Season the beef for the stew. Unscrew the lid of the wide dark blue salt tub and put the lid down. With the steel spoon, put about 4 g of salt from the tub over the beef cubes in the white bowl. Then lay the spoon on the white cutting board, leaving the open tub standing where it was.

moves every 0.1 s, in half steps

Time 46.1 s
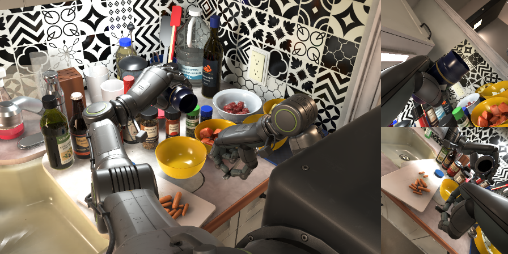C535 R526667441495600503414495552000t521542628i523565629m507552582r488549573l475548566e592674385 L498639489564548560464588468003t517461645i526435646m506446645r485435643l467407630e475621373

R505444447504440509500
R506442452503438511500
R506438457501438510500
R504432463501438510500
R504430467501438510500
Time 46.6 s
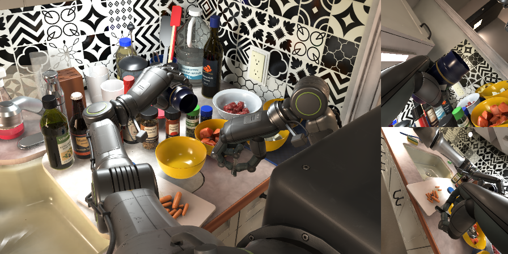C535 R527656432488599502402488514000t521542628i523565629m507552582r488549573l475548566e600671400 L498639489564548560464587468003t517461645i526435646m506446645r485435643l467407630e475621373

R505426470501438510500
R502424471501438510500
R499422471503438511500
R495422471504440512500
R491424469507442511500
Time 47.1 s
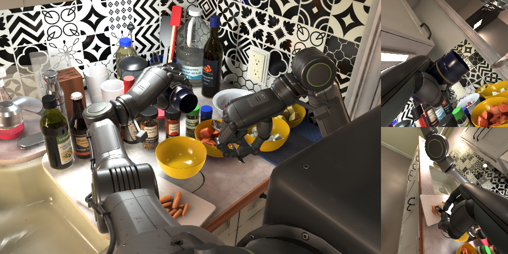C535 R526642427481598499405482473000t521542628i523565629m507552582r488549573l475548566e604662421 L498639489564548560464587468003t517461645i526435646m506446645r485435643l467407630e475621373

R486432473506450509500
R483444482507458507500
R481460493506470506500
R482476503502480504500
R487488506502490501500
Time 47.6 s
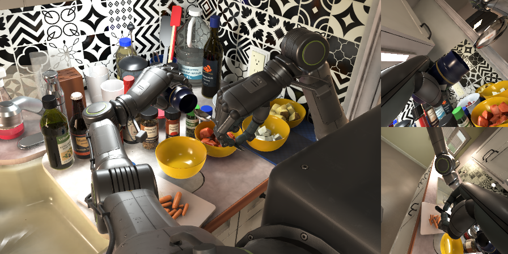C535 R523633425478597497415479451000t521542628i523565629m507552582r488549573l475548566e598655431 L498639489564548560464587468003t517461645i526435646m506446645r485435643l467407630e475622373

hold
hold
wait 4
R498496496
R496496495
hold
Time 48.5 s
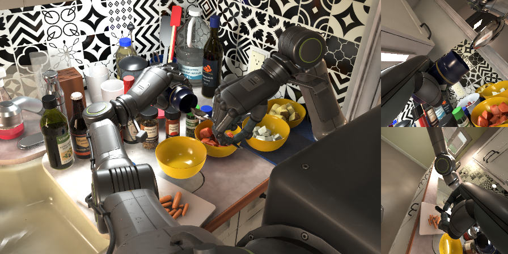C535 R522633426478597497416479450000t521542628i523565629m507552582r488549573l475548566e597654431 L498639489564548560464587468003t517461645i526435646m506446645r485435643l467407630e475622373

hold
R500498496
hold
hold
R497498501
R493498507499502497500
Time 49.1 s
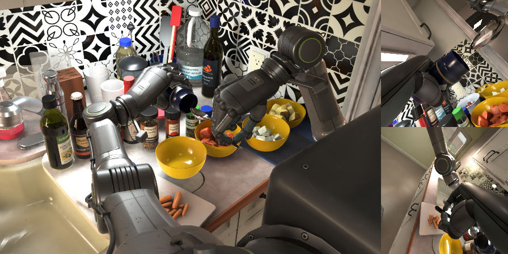C535 R522633426478597497416479450000t521542628i523565629m507552582r488549573l475548566e597654431 L498639489564548560464587468003t517461645i526435646m506446645r485435643l467407630e475622373

R487498518499502494500
R483498527500502493500
R477498537498502492500
R471496546
R470496552499500494500
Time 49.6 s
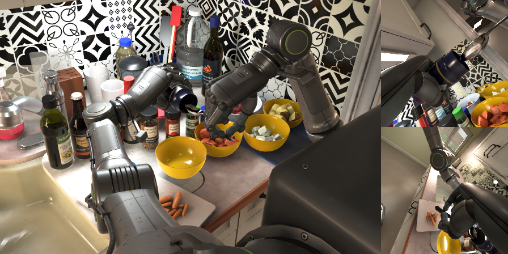C535 R518633433482598496414483452000t521542628i523565629m507552582r488549573l475548566e593652434 L498639489564548560464587468003t517461645i526435646m506446645r485435643l467407630e475622373

R468496555499498494500
R468494555497498493500
R467494553497498493500
R469496549495498492500
R471498546493496493500t500504498i500498500
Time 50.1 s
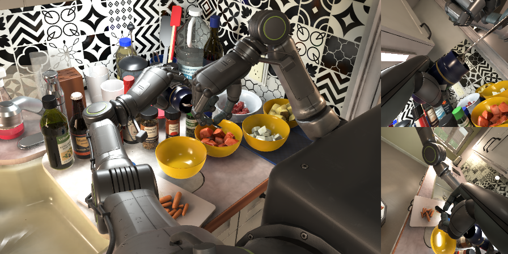C535 R512632444487599493414485451000t521542628i523565629m507552582r488549573l475548566e589646439 L498639490564548560464587468003t517461645i526435646m506446645r485435643l467407630e475622373

R475498541491496492500
R477498537490496494500
R479498534
R480498532495498497500
R481496531
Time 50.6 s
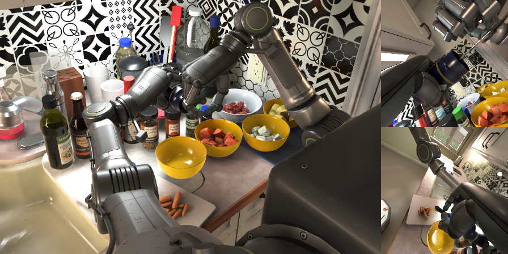C535 R508633451491599486415485450000t520542628i522565630m507552582r488549573l475548566e584641443 L498639490564548560464587468003t517461645i526435646m506446645r485435643l467407630e475622373

R482496529
R484496525500500500500
R485496521
R489498514502500501500
R493500507505502503500
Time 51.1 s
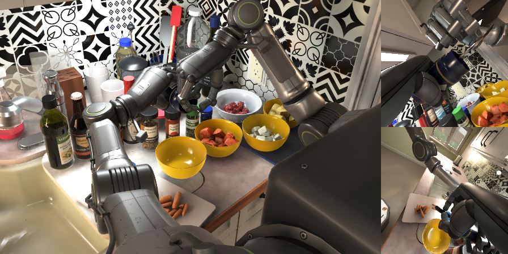C535 R505633456491599486415485449000t520543628i522565630m507552582r488549573l475548566e582637446 L498639490564548560464588468003t517461645i526435646m506446645r485435643l467407630e475622373

R496504500508504505500
R499506494515506507500
R499510490518506509500
R500510488520506510500t501504498i501497498
R500510488519506512500
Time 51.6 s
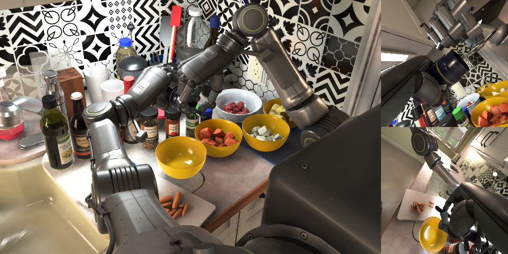C535 R505634456486599496414486451000t521542628i523565630m507552582r488549573l475548566e584641443 L498639489564548560464588468003t517461645i526435646m506446645r485435643l467407630e475622373

R502508485519506512500
R508506476515506510500
R514502466
R522498457
R526494450
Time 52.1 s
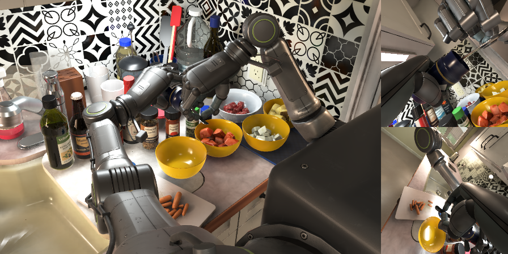C535 R507636452481598504413485453000t521542628i523565630m507552582r488549573l475548566e587646439 L498639489564548560464588468003t517461645i526435646m506446645r485435643l467407630e475622373

R531494446
R532494445
R533492443498498499500
R534492441
R534490441496498500500
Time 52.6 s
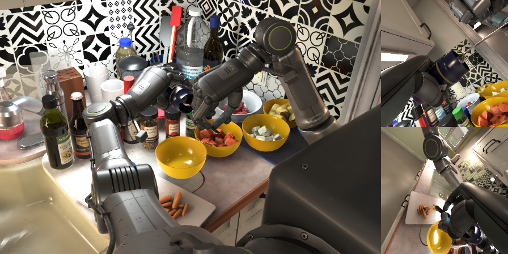C535 R513635441481598504413485452000t521542628i523565630m507552582r488549573l475548566e590650435 L498639489564548560464588468003t517461645i526435646m506446645r485435643l467407630e475622373

R534492441494498501500
R534492441493498500500
R533492443494498501500
R529490450494498501500
R524492458
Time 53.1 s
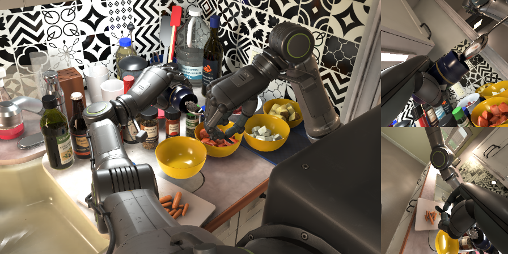C535 R519633432480598500414483452000t521542628i523565630m507552582r488549573l475548566e593653432 L498639489564548560464587468003t517461645i526435646m506446645r485435643l467407630e475622373

R515494472
hold
hold
hold
hold
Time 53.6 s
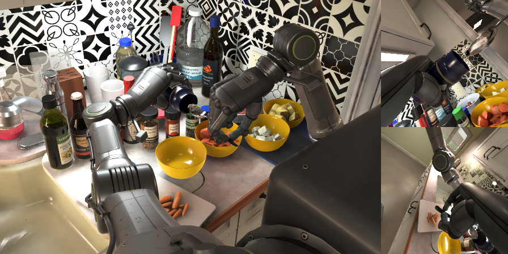C535 R521633429480598499414482452000t521542628i523565630m507552582r488549573l475548566e594654432 L498639489564548560464587468003t517461645i526435646m506446645r485435643l467407630e475622373

hold
R499498497497500501500
R498496499496500502500
R495496508494500501500
R489496517494500501500
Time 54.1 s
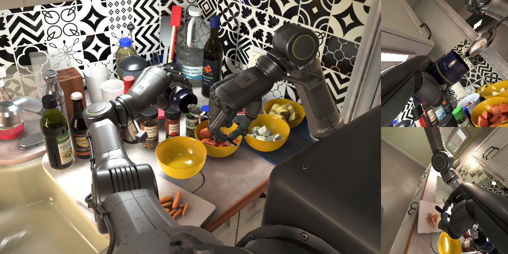C535 R520633429479598497414480452000t521542628i523565630m507552582r488549573l475548566e595653432 L498639489564548560464587468003t517461645i526435646m506446645r485435643l467407630e475622373

R481496531496498500500
R475496541497498498500
R468494551498498496500
R468494555496498495500
R468494555496498495500
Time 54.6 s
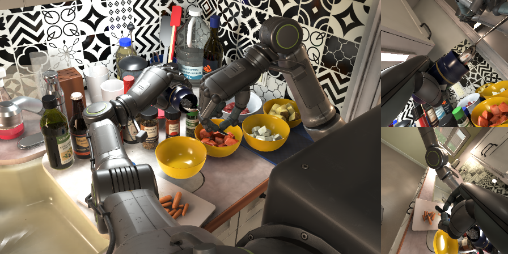C535 R516633437481598494415481452000t521542628i523565630m507552582r488549573l475548566e593649437 L498639489564548560464587468003t517461645i526435646m506446645r485435643l467407630e475622373

R469496554494498494500
R469496549493496493500
R472498544491496492500
R473498540491496492500
R478498536492498495500
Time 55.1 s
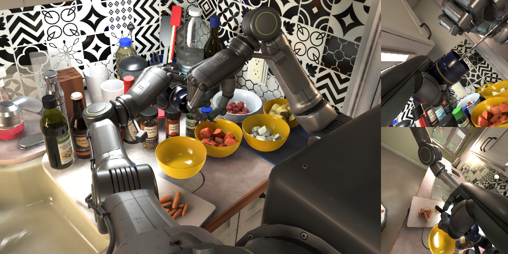C535 R510633448487598487415482451000t521542628i523565630m507552582r488549573l475548566e588643442 L498639490564548560464587468003t517461645i526435646m506446645r485435643l467407630e475622373

R479498534495498497500
R481498531
R481498531
R479498529500500500500
R481498526
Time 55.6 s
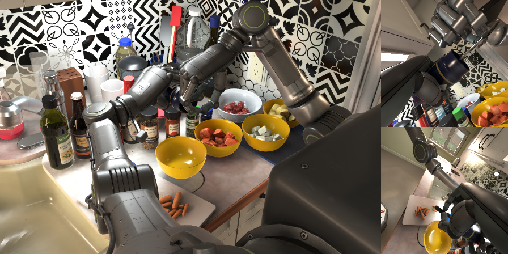C535 R506633454488598484415482450000t521542628i523565630m507552582r488549573l475548566e585639445 L498639490564548560464587468003t517461645i526435646m506446645r485435643l467407630e475622373

R483498523
R488498516
R493500507504502500500
R497502501510502504500
R499506494515504507500
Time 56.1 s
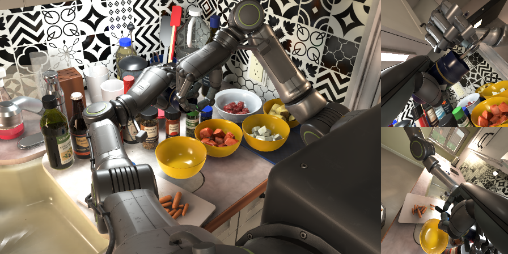C535 R504633458487598486415482451000t521542628i523565630m507552582r488549573l475548566e583638446 L498639490564548560464588468003t517461645i526435646m506446645r485435643l467407630e475622373

R499508490519506512500
R500510488520508513500
R501510487520508513500
R503510483520506510500
R509506475515504507500
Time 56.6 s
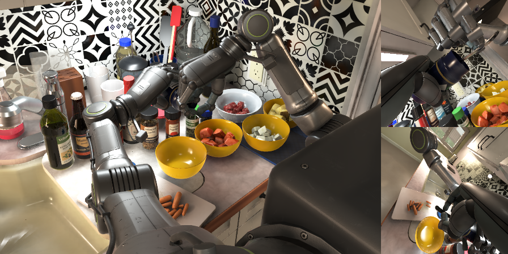C535 R504636456480598500414482452000t521542628i523565630m507552582r488549573l475548566e586643442 L498639490564548560463588468003t517461645i526435646m506446645r485435643l467407630e475622373

R517502466510502506500
R523498455505502503500
R528494447
R530492444498500499500
R532492442
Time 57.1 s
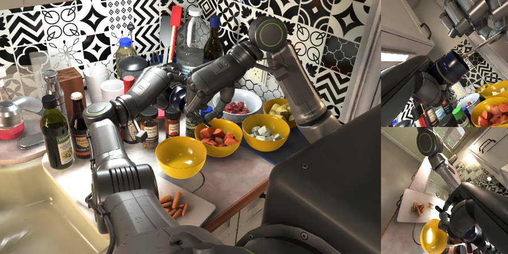C535 R508635448478598503414482453000t521542628i523565630m507552582r488549573l475548566e590648438 L498639489564548560464587468003t517461645i526435646m506446645r485435643l467407630e475622373

R534492441
R534492441496498500500
R535490440
R535490440494498501500
R536490438494498501500
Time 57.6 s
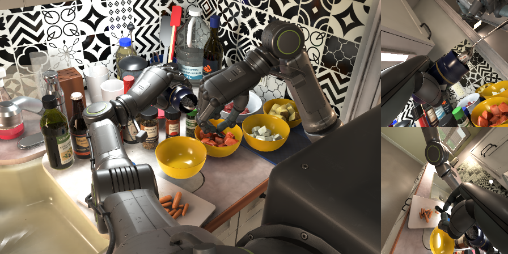C535 R515634437478598500414481452000t521542628i523565630m507552582r488549573l475548566e593651434 L498639489564548560464588468003t517461645i526435646m506446645r485435643l467407630e475622373

R535490440494498501500
R530492448494498501500
R524492458
R514494473
R508496484
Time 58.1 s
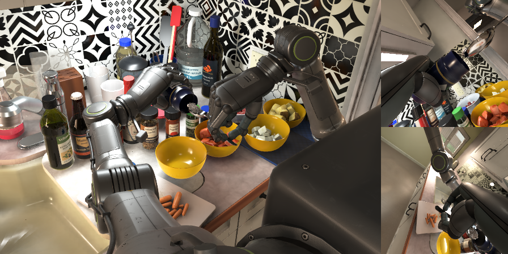C535 R520633429477597498415479452000t521542628i523565630m507552582r488549573l475548566e597654432 L498639489564548560464588468003t517461645i526435646m506446645r485435643l467407630e475622373

hold
hold
hold
hold
R506500494500502500500
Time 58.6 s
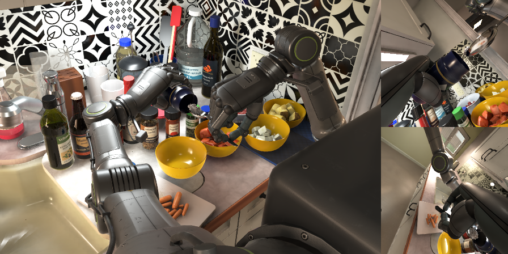C535 R520633429477597497415479452000t521542628i523565630m507552582r488549573l475548566e597654432 L498639489564548560464587468003t517461645i526435646m506446645r485435643l467407630e475622373

R510502495500504500500
R522506507499512497500
R530512524500520496500
R537520551500530493500 L499496490
R540526576501538491500 L496498488497500498500
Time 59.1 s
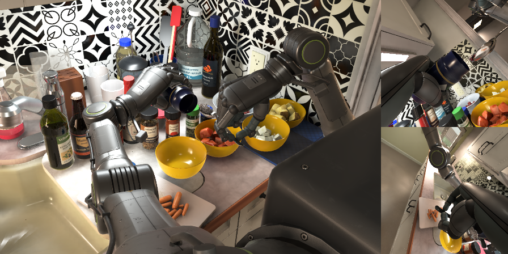C535 R525635433479598499410481462000t521542628i523565630m507552582r488549573l475548566e604654433 L498639489564548560464588468003t517461645i526435646m506446645r485435643l467407630e475622373

R538532597502544489500 L486502482492498495500
R534536608503546488500 L475506472486496489500
R525538615503548488500 L459512460477492483500
R517538617503548488500 L447516453471490479500
R504538618503546488500 L440520449467488477500
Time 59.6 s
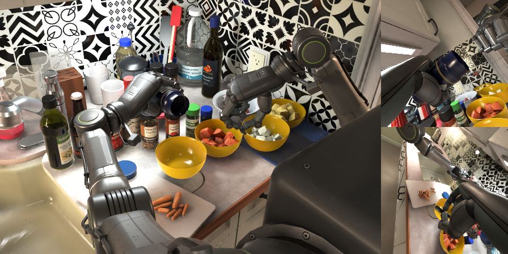C535 R531643455488599504401488491000t521542628i523565630m507552582r488549573l475548566e618650437 L491642484566550556473585456003t517461645i526435646m506446645r485435643l467407630e473630367

R492538618503546488500 L438520447466488474500
R480538619505546489500 L438522447465486473500
R469538617505544489500 L437520449465486473500
R457536615506544490500 L439522450463486472500
R448536609505544492500 L438520452465486473500
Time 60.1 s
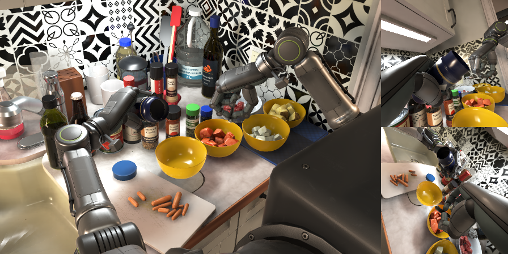C535 R527651479497600507402496520000t521542628i523565630m507552582r488549573l475548566e613649439 L480646475570551550492575435003t517461645i526435646m506446645r485435643l467407630e470640356

R442532608507544493500 L440522453464486475500
R438532603506544494500 L441520454464486475500
R440528597506540499500 L443520455464486475500
R446524587505538503500 L444522458464486475500
R458516571501530513500 L445520459464484475500
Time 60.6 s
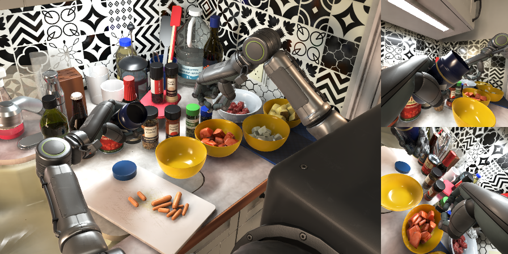C535 R517657498502600508411498546000t521542628i523565630m507552582r488549573l475548566e598647440 L468651467574550544510557418003t517461645i526435646m506446645r485435643l467407630e467646348

R472510553501522522500 L444522461464484475500
R487504536497514531500 L449520461464484475500
R498498522495508539500 L449522461464486475500
R508494514491504544500 L451524462462486474500
R513492510490502546500 L450522464464486475500
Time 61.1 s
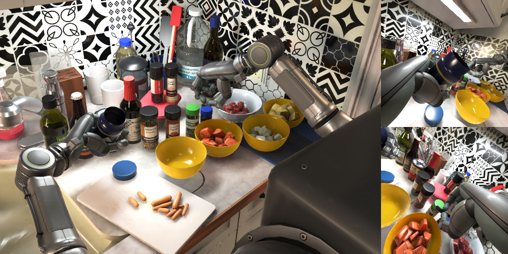C535 R514658505481598505418481554000t521542628i523565630m507552582r488549573l475548566e603647441 L458656459578547540527532409003t517461645i526435646m506446645r485435643l467407630e462649341

R515488507490500546500 L450524464463486477500
R518488504490500543500 L451524465463486477500
R521484501491500541500 L455524467464486478500
R523482500492500540500 L458522469466486479500
R524480499491500537500 L466518474471488482500
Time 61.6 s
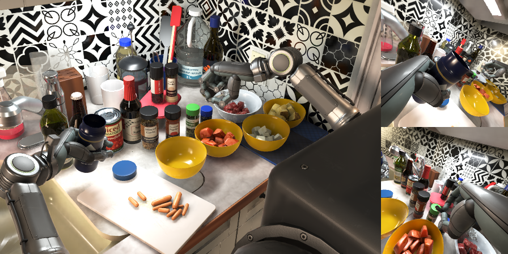C535 R516655506455589499426463556000t521542628i523565630m507552582r488549573l475548566e617648440 L450661454582544536538504408003t517461645i526435646m506446645r485435643l467407630e458650337

R525480497491500537500 L473514479478492486500
R526480495492500535500 L483508485
R528482494492502532500 L492502490493498496500
R527482491493502531500
R525482490493500531500
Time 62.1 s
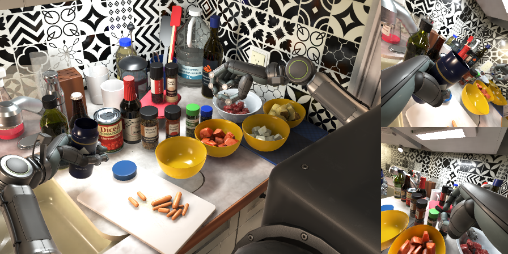C535 R521652506436577494436451559000t521542628i523565630m507552582r488549573l475548566e628648437 L447662452583542535541495409003t517461645i526435646m506446645r485435643l467407630e455649335

R526482488493500531500
R528482489493500531500
R528482489493500531500 L499498497
R530484490493500531500
R531484491493500531500
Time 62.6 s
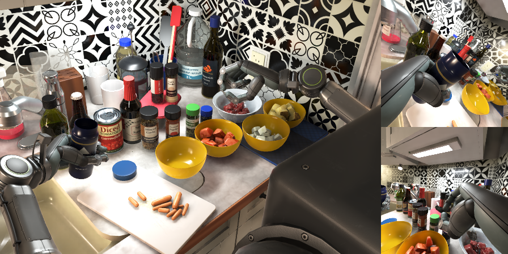C535 R525648504422562491447442561000t521542628i523565630m507552582r488549573l475548566e636649434 L447662452583542535541495409003t517461645i526435646m506446645r485435643l467407630e455649335

R531486491493500531500
R535486493493500531500
R535486496492500535500
R540486499491500537500
R543486503491500541500
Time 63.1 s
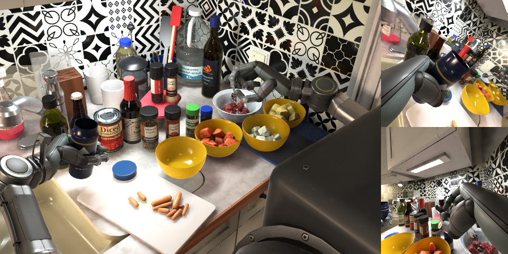C535 R532645503410543488460435564000t521542628i523565630m507552582r488549573l475548566e642650430 L447663452583542535541495409003t517461645i526435646m506446645r485435643l467407630e455649335

R542488505490500539500
R536490506492500535500
R524490503494500525500
R516492501497500517500
hold
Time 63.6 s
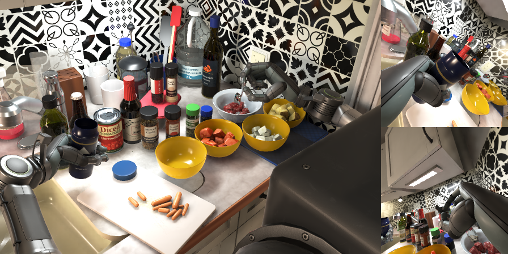C535 R537643505404525486473432568000t521542628i523565630m507552582r488549573l475548566e643651427 L447663452583542535541495409003t517461645i526435646m506446645r485435643l467407630e455649335

R504496498t500503499i500496498
hold
hold
hold
hold
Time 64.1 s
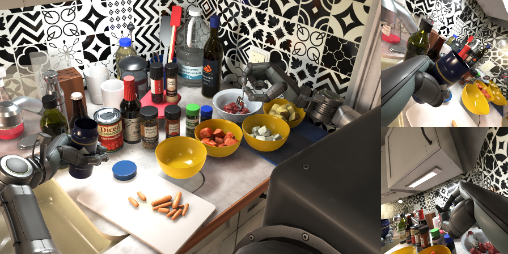C535 R538643505404524486474431568000t521542628i522565629m507552582r488549573l475548566e643652427 L447663452583542535541495409003t517461645i526435646m506446645r485435643l467407630e455649335

hold
L499498497
hold
L500498500
hold
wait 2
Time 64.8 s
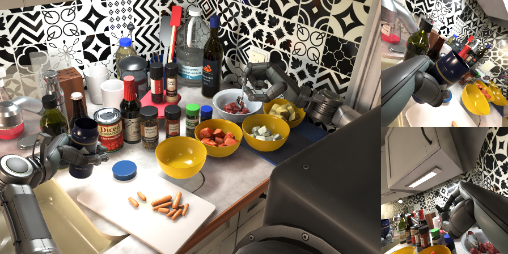C535 R537643505404524486473431568000t521542628i522565629m507552582r488549573l475548566e643652427 L447663452583542535541495409003t517461645i526435646m506446645r485435643l467407630e455649336

L500498496
R498496496
R489490495506500494500
R477482495511496486500
R461470495521494473500
R448462493529490464500
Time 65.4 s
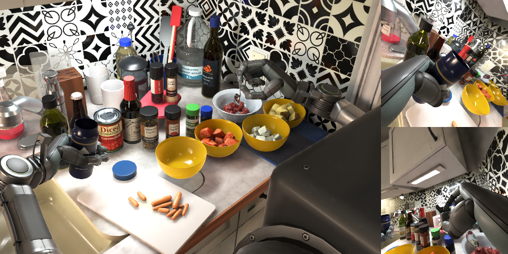C535 R534641505406532486467430563000t521542629i522565629m507552582r488549573l475548566e642650429 L447663452583543535541495409003t517461645i526435646m506446645r485435643l467407630e455649336

R450460490539488461500
R460466485546484460500
R486480473553480467500
R510494461556476474500
R531510451559472480500
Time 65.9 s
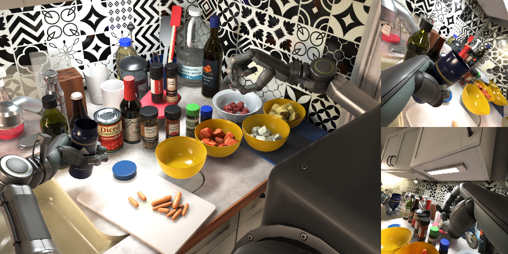C535 R529638501418556490444424534000t522542629i522565629m507552582r488549573l475548566e641645437 L447663452583542535541495409003t517461645i526435646m506446645r485435643l467407630e455649336

R540522443561468486500
R539530434561464489500
R532534430560462488500
R517538423558458487500 L498496496
R501542416556456483500t499504498 L498492496
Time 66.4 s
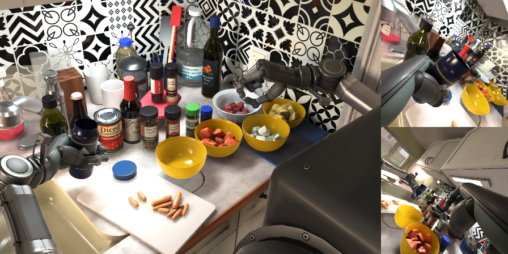C535 R536645489425566496435425488000t522542629i522565629m507552582r488549573l475548566e646643435 L447663452583542535541495409003t517461645i526435646m506446645r485435643l467407630e455649336

R480548407552456481500 L499488497
R460550402549456479500 L499482497
R438552395545458474500 L499478497
R420552391540460471500 L500476496
R402550389535462470500 L500474496
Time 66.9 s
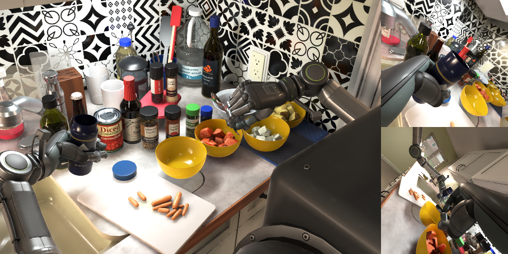C535 R527656470437578500433446449000t522542629i522565629m507552582r488549573l475548566e636650433 L447660452583543535541495409003t517461645i526435646m506446645r485435643l467407630e455648336

R391546392529466469500 L500474496
R382542394525468468500 L499472497
R379540396523472467500 L499472497
R376536397520472468500 L499472497
R376534397518474467500 L500474496
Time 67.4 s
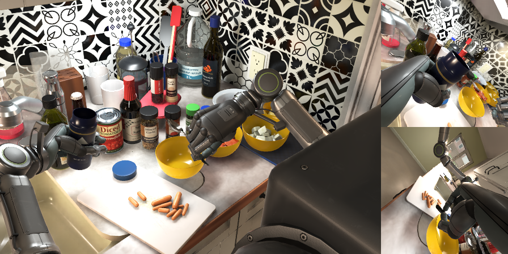C535 R505666451454589502437469428000t521542629i522565629m507552582r488549573l475548566e603660424 L447655452583543535541495409003t517461645i526435646m506446645r485435643l467407630e454648336

R374532396515474465500 L500478496
R375530394515474465500 L502482497
R375530394513472464500
R380530394513470464500
R393534403510472466500
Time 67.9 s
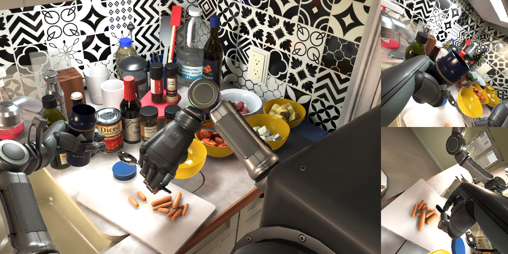C535 R482673431476597504447490416000t521542629i522565629m507552582r488549573l475548566e566659408 L447653452583542535541495409003t517461645i526435646m506446645r485435643l467407630e454648336

R411538416509476470500
R438546438507482478500
R462548460504488486500
R483548478
R494542491
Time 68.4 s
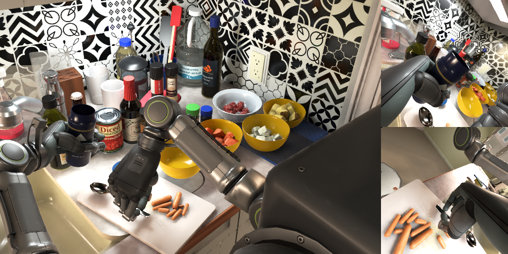C535 R471683421489599505455500411000t521542629i522565629m507552582r488549573l475548566e549653398 L447653452583542535541495409003t517461645i526435646m506446645r485435643l467407630e454648336

R500532496t499504497i501497498
R501524498
hold
hold
R503500499
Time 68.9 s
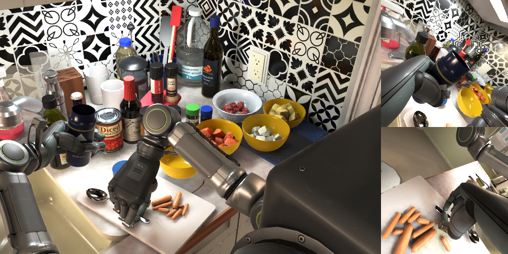C535 R471687421489599505455500411000t520542628i523565629m507552582r488549573l475548566e549654397 L447653452583542535541495409003t517461645i526435646m506446645r485435643l467407630e454648336

hold
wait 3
R506498501 L504496500
hold
R506498501
L504496500
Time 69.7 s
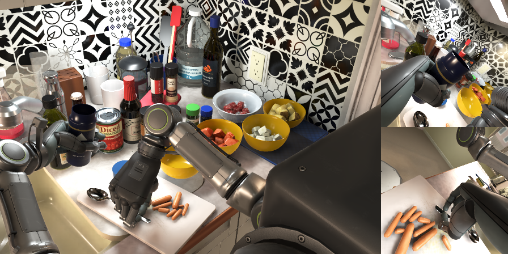C535 R471687421488599505455500411000t520542628i523565629m507552582r488549573l475548566e550654397 L447653452583542535541495409003t517461645i526435646m506446645r485435643l467407630e454648336

hold
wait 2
Rt500502499i500498499
Rt500501500i500499500
Rt500499500i500501500
hold
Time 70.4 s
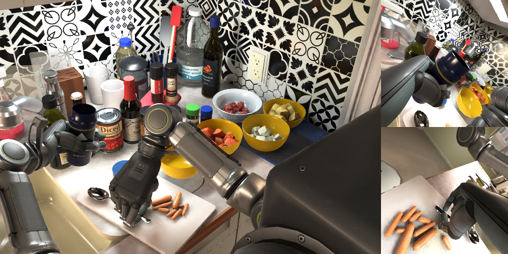C535 R471687421488599505455500411000t520542628i523565629m507552582r488549573l475548566e550654397 L447653452583542535541495409003t517461645i526435646m506446645r485435643l467407630e454648336

Rt500498500i500502500
Rt500498500i500502500
Rt500495500i499507500m500500502r500500502l500500502
Rt500494500i498509500m500499504
Rt500496500m500499504r500499503
